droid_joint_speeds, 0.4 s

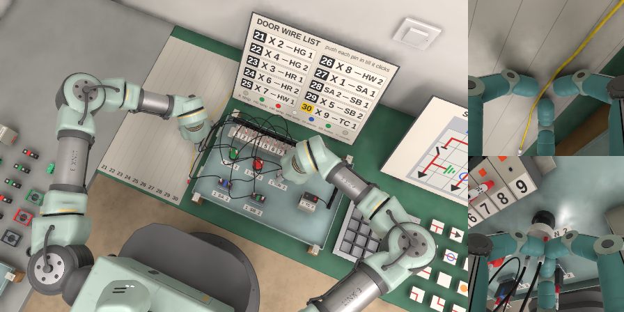R joints 92 35 -105 102 -111 82 12, 486 -130 94, -2 14 -99, -86 -50 -5, 0, tips 0 -9 131, 5 3 131, -8 5 132. L joints 93 28 -126 95 -107 65 18, 499 174 3, 0 0 -100, 87 -49 0, 17, tips 0 17 133, 15 -8 132, -14 -8 133. Torso joints 390. Base. Camera 191 -98 1196, 24 11 -96, 41 -91 0

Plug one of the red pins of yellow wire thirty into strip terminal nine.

[0.00, 0.00, 0.00, -0.01, 0.00, 0.00, 0.00, 0.90, 0.000, 0.000, 0.000, 0.000, 0.000, 0.000, 0.000, 0.000, 0.000, -0.02, -0.01, 0.00, -0.02, 0.00, -0.01, -0.01, 0.91, 0.000, -0.011, -0.002, -0.009, 0.006, -0.001, 0.008, 0.006, -0.002, 0.000, 0.000, 0.000, 0.000]
